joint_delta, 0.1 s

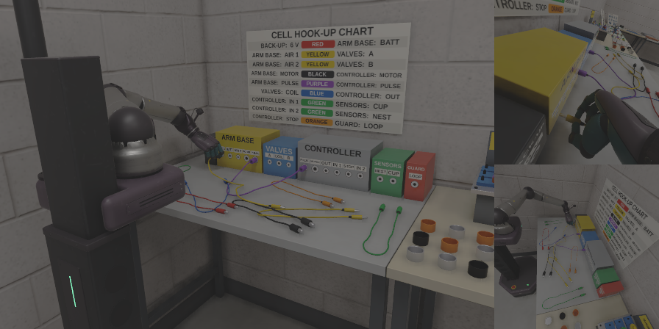R joints -59 84 -63 57 24 63 123, 661 222 49, 37 0 -93, -1 -100 0, 1, tips 17 34 106, 19 56 108, 7 45 63, -10 43 56, -22 42 50. Torso joints 694. Base. Camera -580 -785 509, 79 54 -29, 56 -83 -4

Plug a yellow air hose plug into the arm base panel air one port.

R514504501478498512497499t502509495i502490493m500500500r500500499l500500500 B500500500
